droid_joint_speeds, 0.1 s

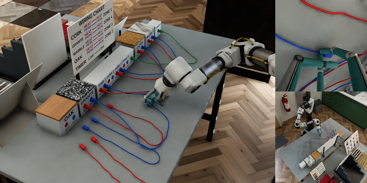R joints 58 58 -70 129 42 -94 91, 568 -279 12, 41 -20 -89, 80 -38 46, 22, tips 0 37 173, 6 1 199, -8 2 200. Torso joints 331. Base. Camera 246 740 936, 28 -73 -62, -93 -36 0

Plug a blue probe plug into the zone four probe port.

[0.00, -0.01, 0.00, -0.01, 0.00, 0.00, 0.00, 0.87, 0.000, 0.000, 0.000, -0.002, 0.025, 0.001, 0.020, 0.014, -0.005, -0.001, 0.000, 0.000, 0.00]
